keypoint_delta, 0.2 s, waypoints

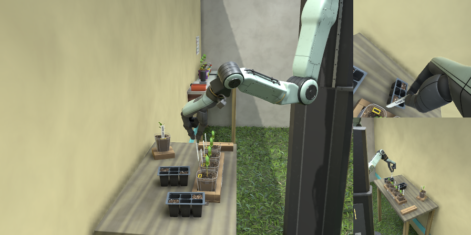R 56 394 1155, 4 97 23, -95 -3 31, 0, tips 20 48 149, 22 65 151, 8 53 85, -14 50 76. Base. Camera 633, -1 27 96, 100 3 0

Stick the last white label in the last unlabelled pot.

R500500500500500500500500500t500503499i501496499m500500500r500500500 B500500500
